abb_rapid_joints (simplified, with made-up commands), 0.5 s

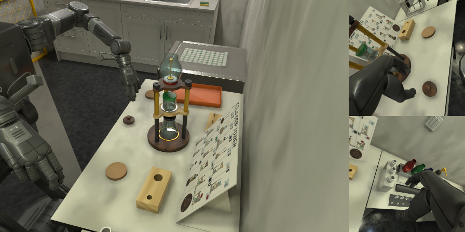R joints 83 62 -60 130 -115 106 -103, 398 -268 343, 0 0 -100, 94 -34 0, 69, tips 16 5 124, 21 90 125, 4 89 125, -10 40 66, -21 39 60. L joints 92 93 -110 120 98 -41 -29, 338 342 157, 0 0 -100, -67 74 0, 41, tips 15 -19 124, 24 -74 125, 6 -75 125, -10 -40 66, -21 -39 59. Torso joints 379. Base. Camera 754 -564 803, -17 78 -61, 97 24 4
T_ROB_R: MoveAbsJ [82.6,62.3,-59.5,130.4,-115.5,105.7,-102.9], v10, fine, tool0;
T_ROB_R: g_MoveTo 69.5;
T_ROB_R: Set_thumb [15.5,5.2,124.3];
T_ROB_R: Set_index [21.1,89.9,125.2];
T_ROB_R: Set_middle [3.6,89.4,124.9];
T_ROB_R: Set_ring [-9.9,40.2,66.3];
T_ROB_R: Set_little [-21.4,39.2,59.8];
T_ROB_L: MoveAbsJ [92.1,92.8,-109.5,120.2,98.3,-40.9,-28.6], v10, fine, tool0;
T_ROB_L: g_MoveTo 40.5;
T_ROB_L: Set_thumb [15.2,-19.0,124.4];
T_ROB_L: Set_index [23.6,-74.4,125.4];
T_ROB_L: Set_middle [6.3,-74.7,125.3];
T_ROB_L: Set_ring [-9.8,-40.2,66.5];
T_ROB_L: Set_little [-21.2,-39.0,59.4];
Set_torso [379.0];
Set_base [0.0,0.0,0.0];

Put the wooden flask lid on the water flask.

T_ROB_R: g_MoveTo 69.3;
T_ROB_R: Set_thumb [15.4,5.4,124.3];
T_ROB_R: Set_middle [3.6,88.8,125.7];
T_ROB_R: Set_ring [-10.4,39.9,66.2];
T_ROB_R: Set_little [-21.2,39.2,59.9];
T_ROB_L: MoveAbsJ [81.2,87.3,-116.6,114.3,97.3,-24.3,-35.2], v200, fine, tool0;
T_ROB_L: Set_thumb [15.2,-19.5,124.5];
T_ROB_L: Set_index [23.6,-74.5,125.4];
T_ROB_L: Set_middle [6.2,-74.8,125.3];
T_ROB_L: Set_ring [-10.0,-40.2,66.9];
T_ROB_L: Set_little [-21.7,-39.3,59.4];
Set_base [-0.1,0.0,0.0];
